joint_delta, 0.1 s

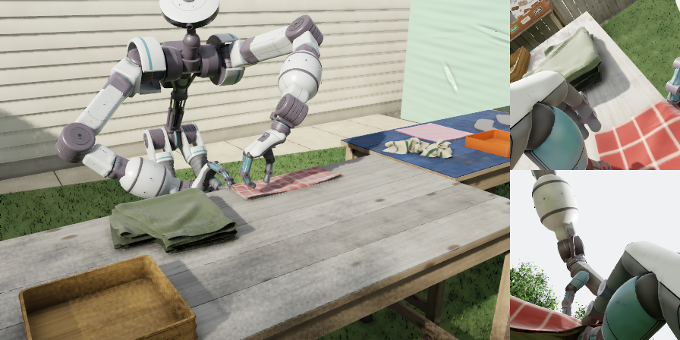R joints 84 49 -106 110 -88 -83 132, 667 -103 815, 95 31 -7, 7 2 100, 2, tips 22 26 154, 29 44 147, 7 51 150. L joints 140 14 -133 76 -18 37 110, 812 -80 860, -1 -1 -100, -3 100 -1, 42, tips 21 -27 153, 30 -90 154, 6 -89 155. Torso joints 370. Base. Camera 2004 -803 1383, -81 48 -33, 52 86 -2

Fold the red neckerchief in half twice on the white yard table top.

R500500501498494498500498t503539489i500496498m500499500 L501501500502500498500499t500500500i500501500m500500500 B500500500
